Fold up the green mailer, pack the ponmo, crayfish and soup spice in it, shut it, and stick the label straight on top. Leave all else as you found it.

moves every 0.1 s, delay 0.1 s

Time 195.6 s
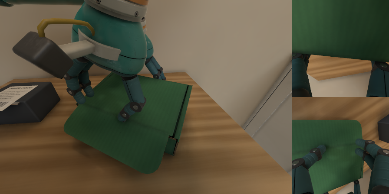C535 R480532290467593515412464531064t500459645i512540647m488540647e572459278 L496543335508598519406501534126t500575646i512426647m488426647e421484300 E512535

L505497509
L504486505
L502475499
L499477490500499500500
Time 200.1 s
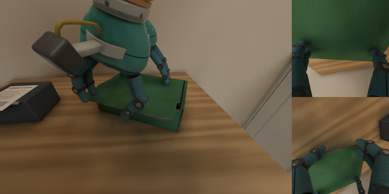C535 R481532292467593514412464532064t500459645i512540647m488540646e572456278 L497536334509598520406502534126t500576645i512424646m488426647e420481301 E512535

hold
Li500508503
Li500508503
Lt500494502i500509503
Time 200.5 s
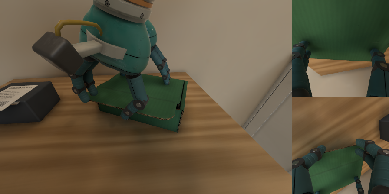C535 R481532292467593514412464532064t500459645i512540647m488540646e572456278 L497536333509598520406502534126t500576646i512424646m488426647e420481301 E512535

R501498506
Rt500502500
hold
hold
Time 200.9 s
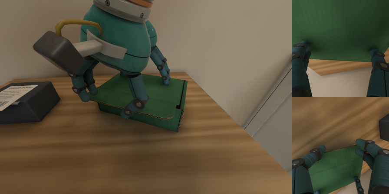C535 R481532292467593514412464531064t500460645i512540647m488540646e572456278 L497536333509598519406502534126t500575646i512426647m488426647e420481301 E512535

hold
hold
R499498499500499498500 Lt500496501
R497497495499499495500
